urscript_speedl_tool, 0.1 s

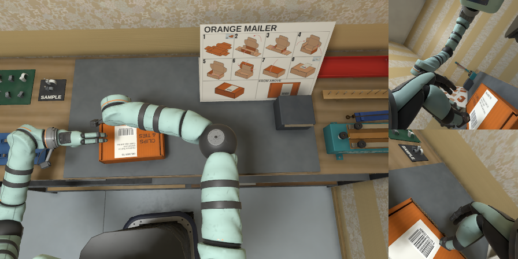R -226 893 308, 3 97 -23, -10 23 97, 39, tips 13 14 105, 18 65 106, 4 66 105. L -303 853 214, 65 74 17, -75 66 2, 51, tips 13 -5 104, 18 -69 105, 3 -70 105. Base. Camera 1808, 0 96 28, 100 0 0

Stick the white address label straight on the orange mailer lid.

speedl(in_tool([-0.209, -0.080, -0.108, -0.05, 0.35, 0.01]), a=5) # right
rq_move(130) # right
set_thumb([0.000, 0.000, 0.000]) # right
set_index([0.000, 0.000, 0.000]) # right
set_middle([0.000, 0.000, 0.000]) # right
speedl(in_tool([-0.053, 0.109, -0.199, 0.00, 0.00, 0.00]), a=5) # left
rq_move(106) # left
set_thumb([0.000, 0.000, 0.000]) # left
set_index([0.000, 0.000, 0.000]) # left
set_middle([0.000, 0.000, 0.000]) # left
set_base([0.000, 0.000, 0.00])
